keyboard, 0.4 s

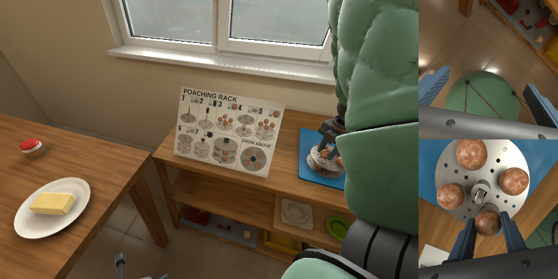R 448 529 497, 0 100 0, 41 0 -91, 35. L -199 747 132, 12 93 35, 97 -18 14, 110. Base. Camera 1438, 0 68 74, 100 0 0

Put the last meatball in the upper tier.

R> f16 s1 z12
